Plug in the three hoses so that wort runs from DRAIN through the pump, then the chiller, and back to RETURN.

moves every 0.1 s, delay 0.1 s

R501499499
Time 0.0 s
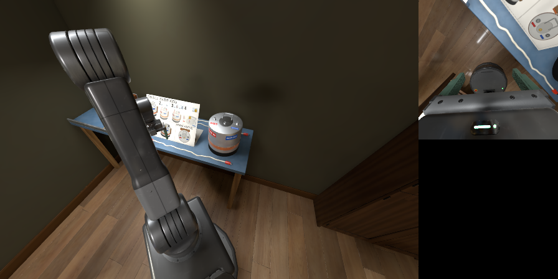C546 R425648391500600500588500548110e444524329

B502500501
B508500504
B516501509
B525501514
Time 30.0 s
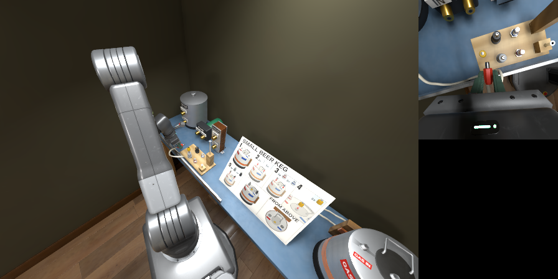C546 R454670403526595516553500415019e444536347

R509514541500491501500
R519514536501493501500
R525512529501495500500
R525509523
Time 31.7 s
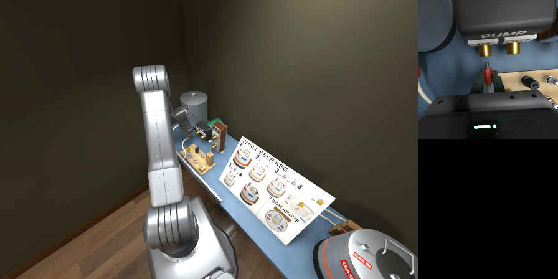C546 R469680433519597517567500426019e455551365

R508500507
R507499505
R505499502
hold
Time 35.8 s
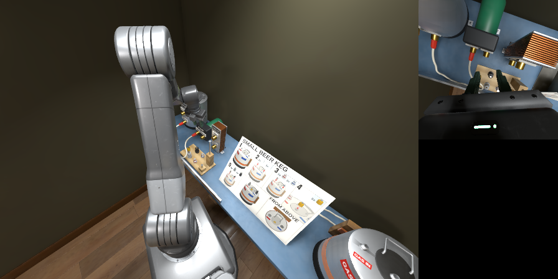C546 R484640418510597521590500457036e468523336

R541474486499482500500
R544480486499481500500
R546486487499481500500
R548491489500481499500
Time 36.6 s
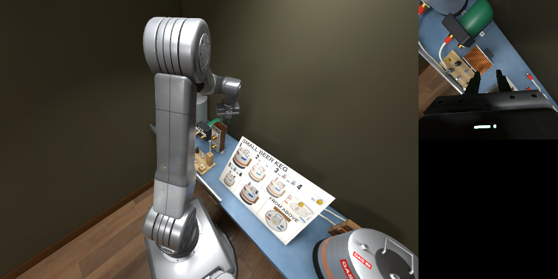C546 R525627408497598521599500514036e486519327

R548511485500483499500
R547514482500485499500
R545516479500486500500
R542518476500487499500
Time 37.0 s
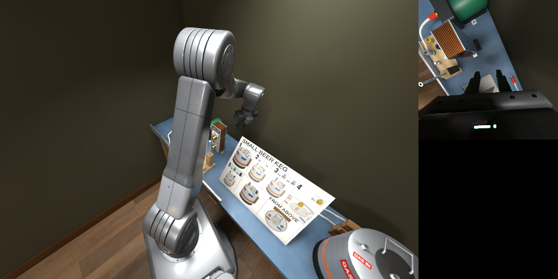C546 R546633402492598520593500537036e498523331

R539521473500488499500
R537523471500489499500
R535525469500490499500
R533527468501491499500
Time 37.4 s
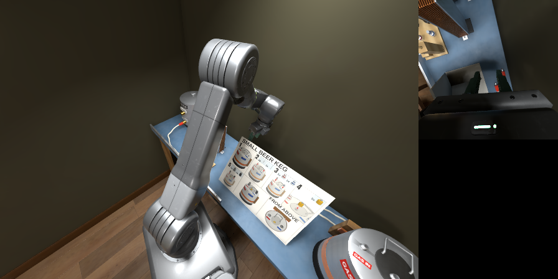C546 R563642390489598518585499552036e510528332

R531528469501492499500
R530530469500492499500
R528533471500493499500
R525536473500495499500
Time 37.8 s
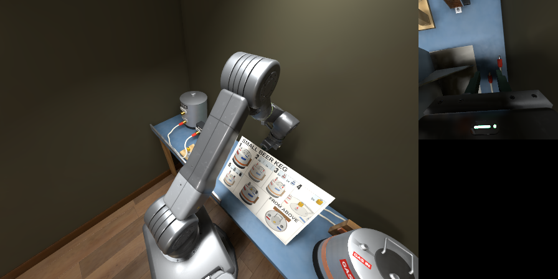C546 R577655377488598518578498563036e522534331

R521538476500496500500
R517539479500497500500
R513535484500498499500
R508528490500498499500
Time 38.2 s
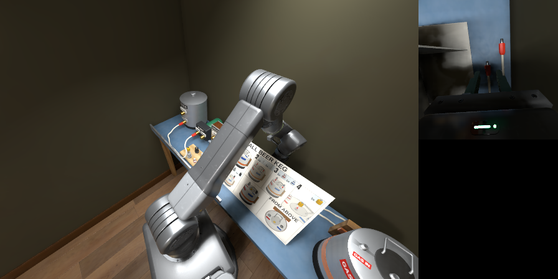C546 R585672368487598517574498567036e535544332

R503520495
R501512498
R499505499
R499501500
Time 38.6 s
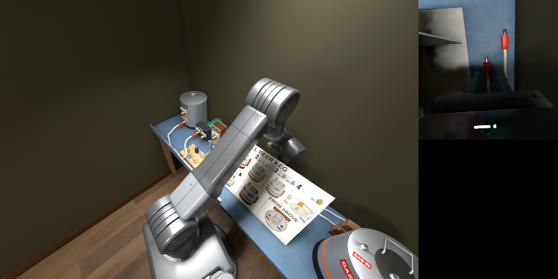C546 R587680366487598517573498568036e540550333

hold
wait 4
R498500500
hold
hold
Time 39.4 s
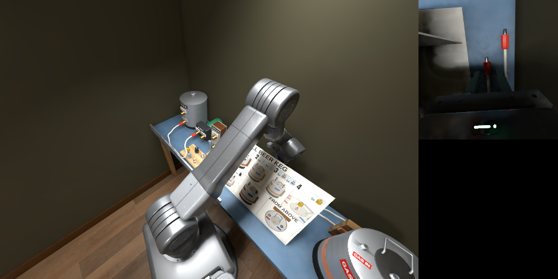C546 R587680366487598517573498568036e540550333

hold
R499503501
R498507502499501500500
R497513503
R497517503500501501500
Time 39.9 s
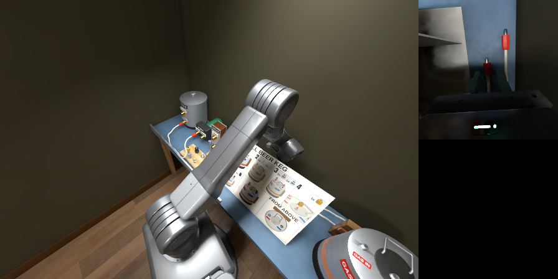C546 R587682366487598517574498568036e540551334

R497519502500501501500
R499517501
R499512500
R499507500
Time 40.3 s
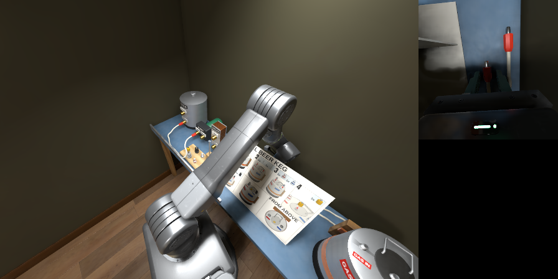C546 R586689367486598516574499567036e543556337

R499503499
hold
hold
R499500500500500500464
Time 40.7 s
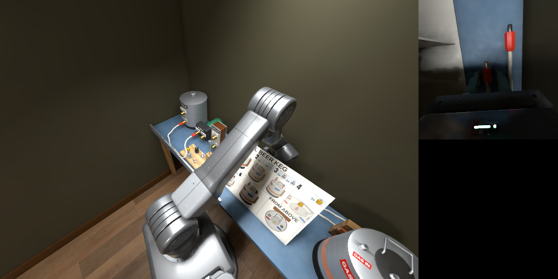C546 R586691367486598516575499567036e543558338

hold
hold
hold
hold
hold
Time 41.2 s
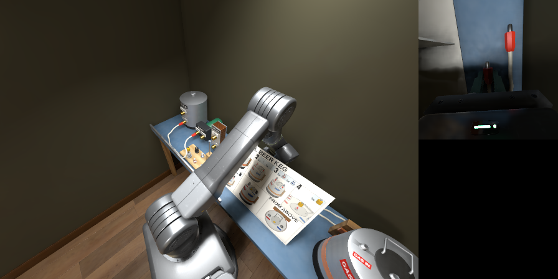C546 R586692367486598516575499567019e544558338

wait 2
R499495500
R498490501
R494481506
R489473511500499500500
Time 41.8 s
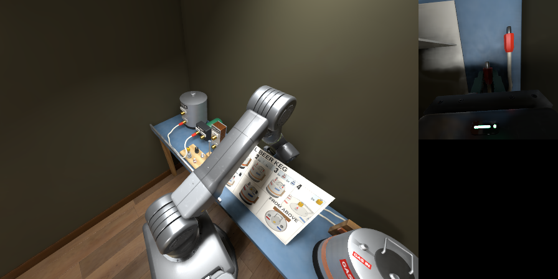C546 R585689368486598516575499567019e543556337

R483466519500498500500
R477463525499498500500
R472462529499497500500
R470462530500495500500
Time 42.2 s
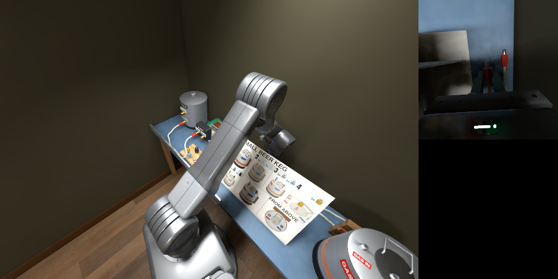C546 R578675376486598515573500569019e534548338

R469462531500494500500
R468463530500493501500
R467463530500491501500
R467463528500489500500
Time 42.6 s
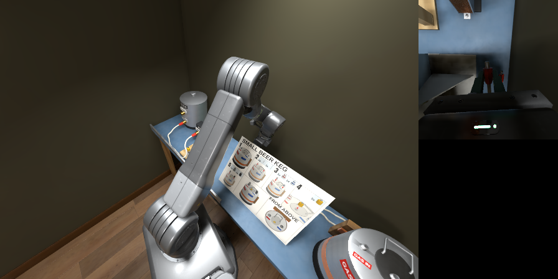C546 R564659389484598514566500575019e521539339

R465463525500487500500
R463465520500485500500
R461468512500484500500
R460472503500482500500
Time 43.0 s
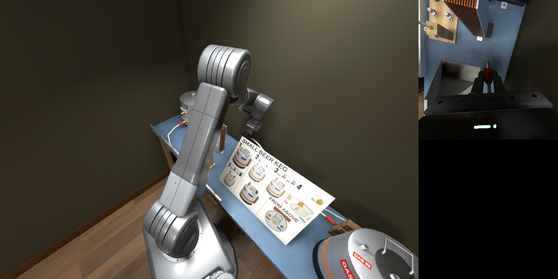C546 R549644400483598510549500587019e509532339

R460479490500481501500
R460486479500481501500
R461493470500482500500
R462499465500482500500
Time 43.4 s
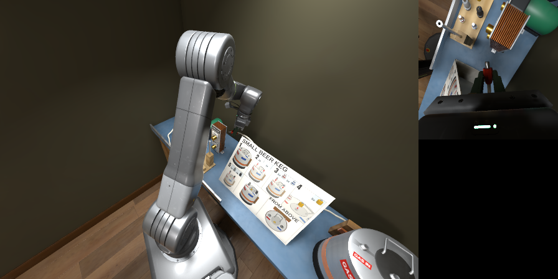C546 R532636394480598505524500597019e498525333

R463508462500484501500
R463515461500487501500
R464521462500490501500
R466526463500493500500
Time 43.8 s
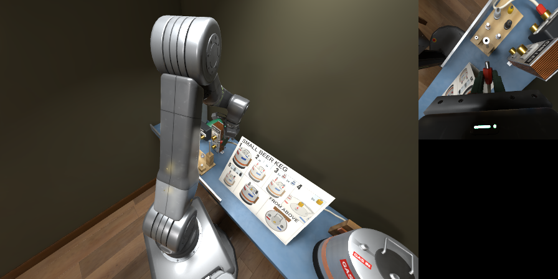C546 R517640379479598501502500600019e491519325

R469532465499497500500
R471536468499501500500
R473540472499505500500
R475543474499508500500
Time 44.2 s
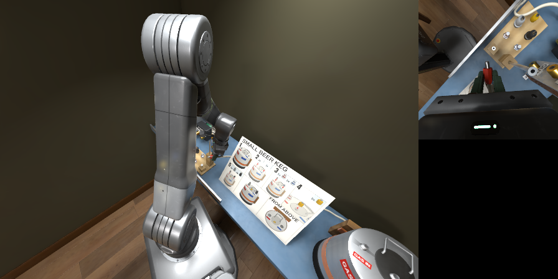C546 R504655365479598499499500600019e487518325

R478544479499511500500
R482543483499512500500
R487537487499510499500
R491530491499507499500
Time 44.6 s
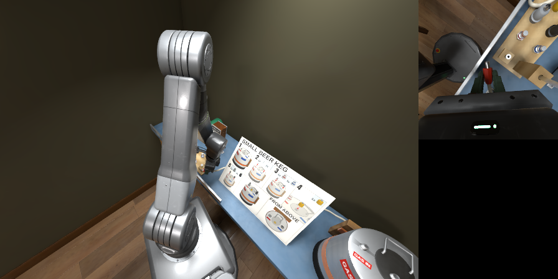C546 R495674356479598501514502599019e488525338

R495519495500504500500
R498510497500502500500
R499503498
hold
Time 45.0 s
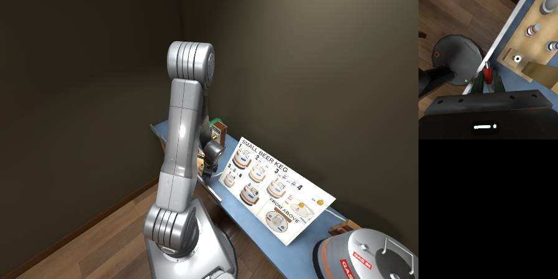C546 R494681354479598502519503598019e489532347

hold
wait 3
R500500498
hold
hold
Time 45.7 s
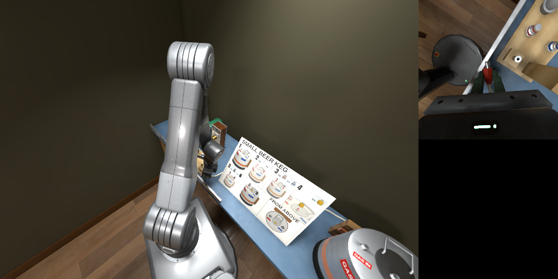C546 R494681354480598502519502598019e489532347

hold
R497499501500501500500
R493499504500503500500
R488499508500506499500
R483499513500510499500
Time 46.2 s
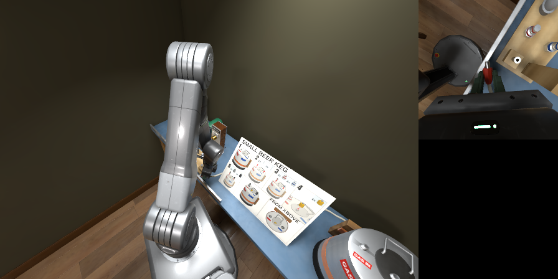C546 R493681355480598502521503598019e488532347

R478498517500514498500
R476497521500517497500
R475496524500518497500
R474495526499519497500
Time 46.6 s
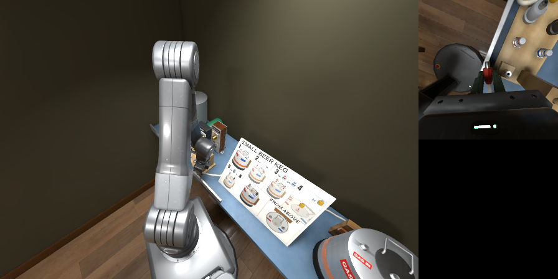C546 R484681362483599505539502592019e478531348

R472493527499519496500
R471491529499519496500
R470488532499518497500
R470487533498518498500
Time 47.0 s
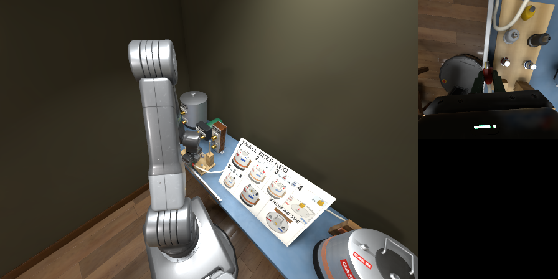C546 R473678374491599507563501578019e465531347

R470485533499517498500
R470485532499517499500
R470485533500516500500
R470486533501516501500
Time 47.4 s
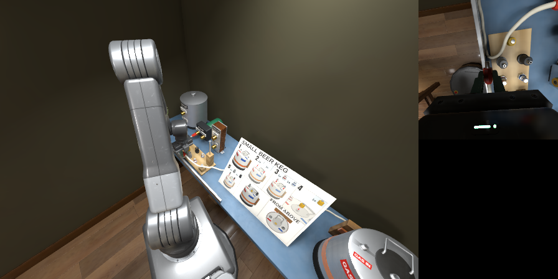C546 R460672389496600506580500560019e456530345

R470487533501516501500
R470488534502516501500
R470488534502517501500
R470489534502517501500
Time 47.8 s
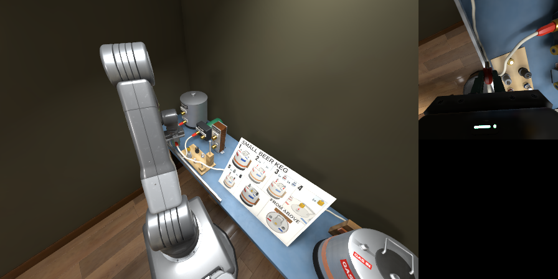C546 R447667404497600508592500540019e450532346

R471490534503518501500
R473491533503518501500
R475491532502519501500
R477492531502519500500
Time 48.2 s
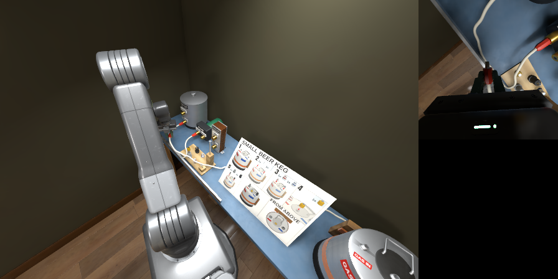C546 R434663418498599512599500514019e444537349

R479493530503519500500
R483494529503519500500
R487494528502519500500
R491495527502519500500
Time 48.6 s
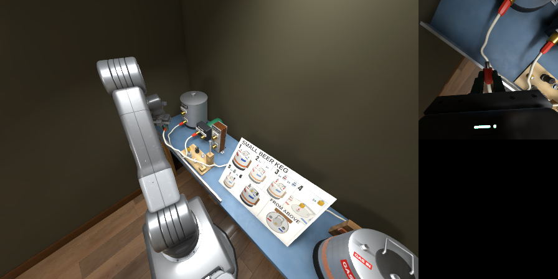C546 R426660432502599515599500486019e439543353

R496496526502519500500
R501496525502519500500
R506497524501519500500
R511498524501519499500
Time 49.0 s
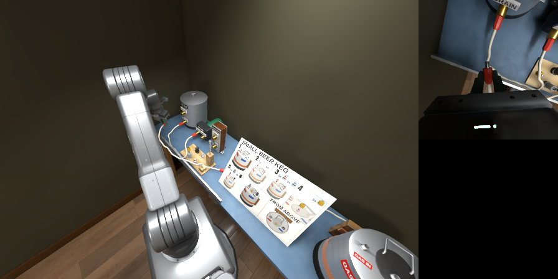C546 R423659443507598516591500459019e437550358

R516499524501519499500
R520499523501518500500
R522500522501515500500
R522500520501512500500
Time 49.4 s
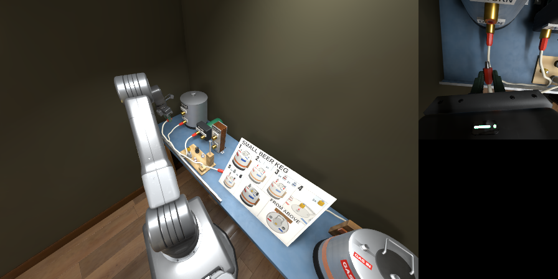C546 R429659454512598514576500435019e438558365

R519500516500509500500
R514500511500505500500
R508499506
R504499502501501500500
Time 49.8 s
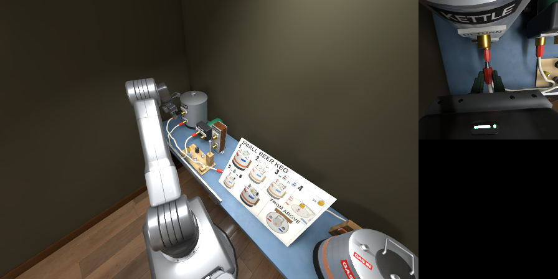C546 R437659461514598513567500425019e441564370

hold
hold
hold
R501499501
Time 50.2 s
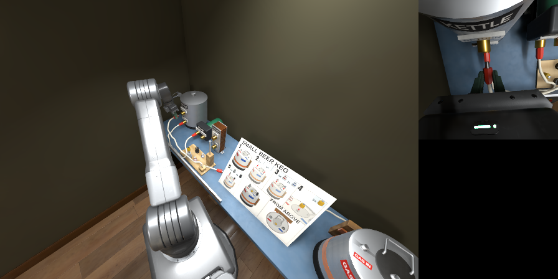C546 R438659462515598513566500425019e442564370

R504498504
R507499506499500500500
R508499507
R509499508500500499500
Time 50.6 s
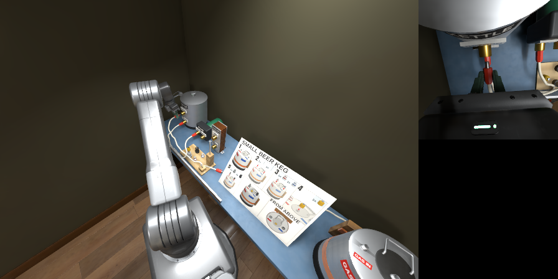C546 R440659464515598512566500425019e443566372

R509499507
R507499506
R507498505501500500500
hold
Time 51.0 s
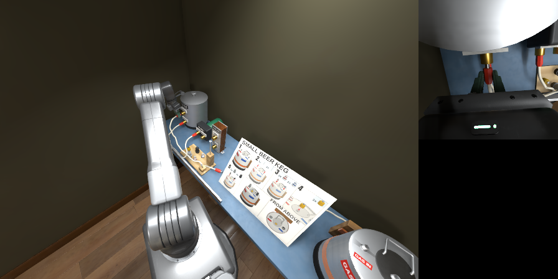C546 R443659467515598512566499425019e444569374

R506498504
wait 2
R506498503
R507498505502500499500
R510499507502500498500
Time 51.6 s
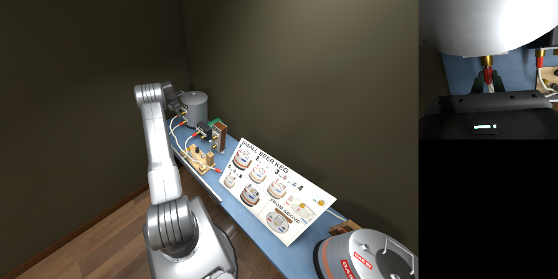C546 R444659468514598512567499425019e445569374

R512499509
R514499510503501498500
R514500511
R514500511503500498500
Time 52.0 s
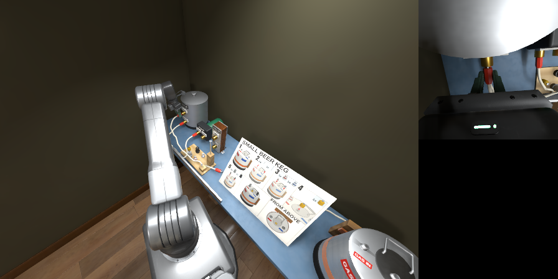C546 R445659469515598512566499425019e446571376

R512499510
R508499506502500499500
R503498501502500500500
R501497499501500501500
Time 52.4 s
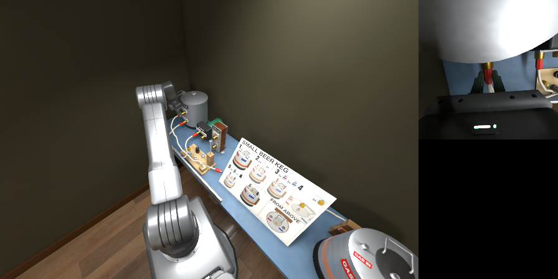C546 R445659469516598512566499425019e446571376

R500497497
hold
hold
R501497498500501500523
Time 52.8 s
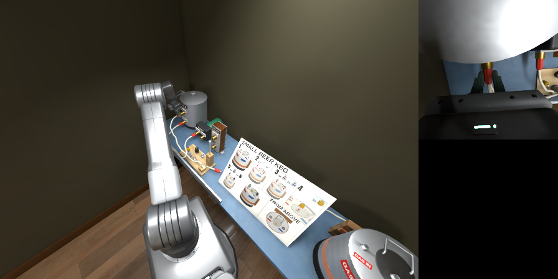C546 R444659468515598513567500426019e445569374

hold
hold
R500498498500500500500
hold
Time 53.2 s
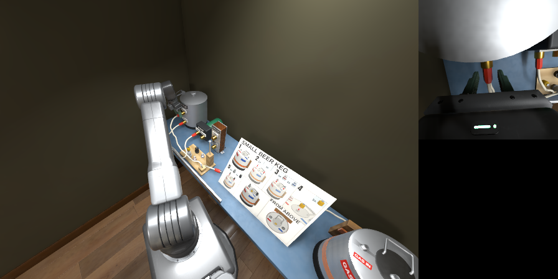C546 R444659468515598513566500425042e445569374

R499497499
R499494497
R497487490500501500500
R494481482500502500494
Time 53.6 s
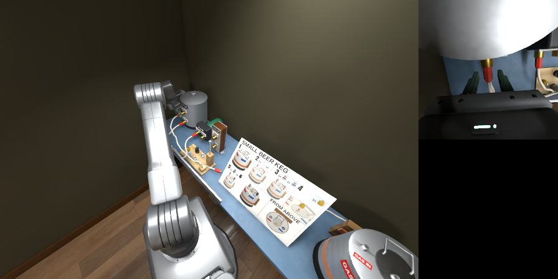C546 R444658467515598512567499425042e445568373

R493476471500504500500
R493477461500506500500
R497481454500508500500
R501487450500510500500
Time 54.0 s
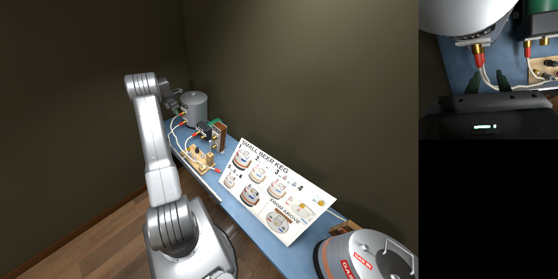C546 R441649456515598512562500422036e444555365

R506493448499512500500
R510498448499512501500
R514502448499513501500
R516504449499514500500
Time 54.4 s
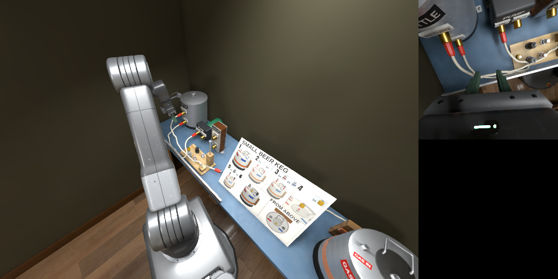C546 R444646435516598509549500413036e446539352

R518506450500514500500
R519507451500513501500
R522508451499513501500
R523509452499514501500
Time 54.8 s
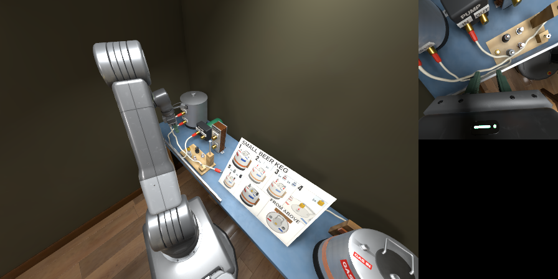C546 R451649414517598506530500405036e450530342

R525510454500514501500
R526510455500513501500
R528511456500513501500
R530512458500513501500
